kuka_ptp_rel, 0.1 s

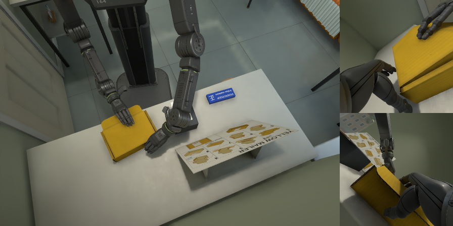R joints -10 6 -21 79 -11 19 9, 461 -52 810, 70 28 -66, 58 32 75, 76, tips 14 5 104, 17 93 103, 3 95 105, -11 92 102, -23 84 88. L joints 42 12 -49 42 83 -45 -63, 585 55 813, 0 -15 -99, -48 87 -13, 81, tips 12 10 103, 18 -86 105, 3 -90 105, -11 -90 102, -24 -88 86. Torso joints 841. Base. Camera 837 85 1740, -38 6 -92, 15 99 0

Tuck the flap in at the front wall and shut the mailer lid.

R: PTP_REL {A1 0.15, A2 0.06, A3 -0.10, A4 0.37, A5 0.02, A6 -0.49, A7 0.12}
R: GRIP(76.2)
R: SET_thumb({thumb_x 0.0, thumb_y -1.3, thumb_z 0.1})
R: SET_little({little_x -0.1, little_y 0.9, little_z -1.4})
